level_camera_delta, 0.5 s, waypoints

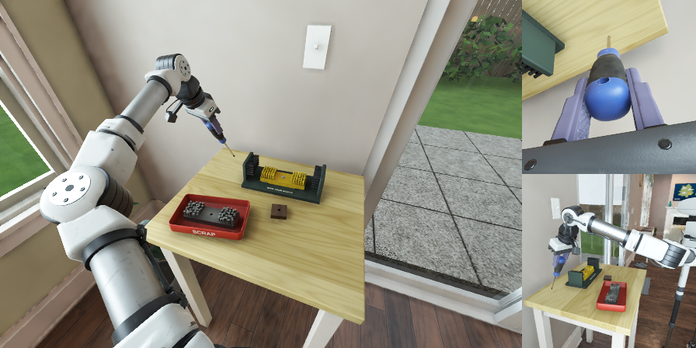R -156 322 655, 27 89 37, -79 -2 61, 32. Base. Head -14 38. Camera 502, 0 62 78, 100 0 0

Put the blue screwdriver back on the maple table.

R466554460499496500497 B500500500 E501500
